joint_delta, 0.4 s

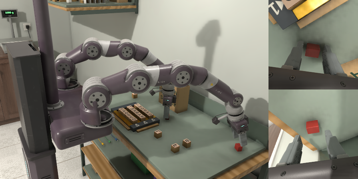R joints 22 70 3 50 -1 37 3, 648 -427 877, 30 -14 -94, 40 91 0, 52. L joints -25 59 21 50 1 50 -16, 540 -33 846, -1 0 -100, 65 76 -1, 44. Torso joints 721. Base. Camera -261 -966 1526, 49 78 -40, 85 -53 2

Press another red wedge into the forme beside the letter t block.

R500501500499500501500500 L498501501500495497505475 B500500500
